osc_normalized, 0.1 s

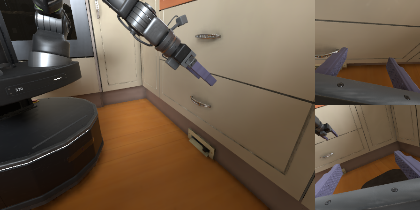R 313 -440 241, 85 52 -7, 51 -86 -8, 110. L 718 162 268, 66 39 -64, 51 -86 0, 82. Camera 749 -384 400, -31 86 -40, 94 34 -1

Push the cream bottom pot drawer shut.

done
